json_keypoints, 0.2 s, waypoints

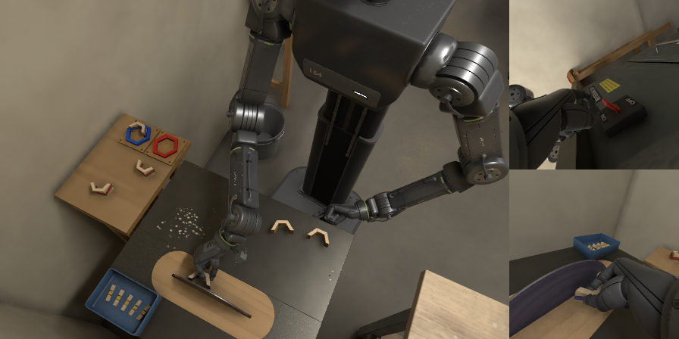R 609 -56 932, 43 27 -86, 60 -80 5, 0, tips 14 30 105, 16 46 106, 5 38 52, -8 36 47, -18 35 43. L 272 122 820, 96 -14 -26, 14 99 0, 0, tips 28 -65 79, 24 -92 102, 4 -33 53, -8 -31 49, -19 -31 46. Base. Camera 691 181 1878, -39 -30 -87, -58 81 -2
{"right": {"points": [557.9, -88.8, 1035.7, 603.2, -48.0, 931.8, 615.3, -64.0, 932.8], "thumb": [13.8, 30.5, 105.2], "index": [16.4, 46.3, 106.4], "middle": [5.3, 38.3, 52.4], "ring": [-8.5, 36.0, 47.2], "little": [-18.4, 35.3, 43.0]}, "left": {"points": [157.5, 138.2, 851.3, 273.5, 131.8, 819.7, 270.7, 112.0, 819.7], "thumb": [28.0, -65.3, 79.3], "index": [24.4, -92.2, 102.3], "middle": [4.3, -33.5, 53.4], "ring": [-8.3, -31.4, 49.1], "little": [-18.6, -31.2, 45.8]}, "base": [0.0, 0.0, 0.000]}

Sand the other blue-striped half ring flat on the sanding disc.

{"right": {"points": [544.3, -90.9, 1040.1, 589.5, -50.2, 936.2, 601.6, -66.1, 937.1], "thumb": [16.9, 46.4, 99.3], "index": [16.4, 29.5, 99.3], "middle": [5.3, 38.3, 52.3], "ring": [-8.5, 36.2, 47.1], "little": [-18.1, 35.4, 43.1]}, "left": {"points": [157.1, 138.0, 851.4, 273.1, 131.7, 819.8, 270.3, 111.9, 819.8], "thumb": [27.7, -65.9, 79.0], "index": [24.5, -92.2, 102.3], "middle": [4.3, -33.4, 53.4], "ring": [-8.1, -32.1, 49.1], "little": [-17.6, -30.5, 46.0]}, "base": [-0.2, 0.0, 0.000]}
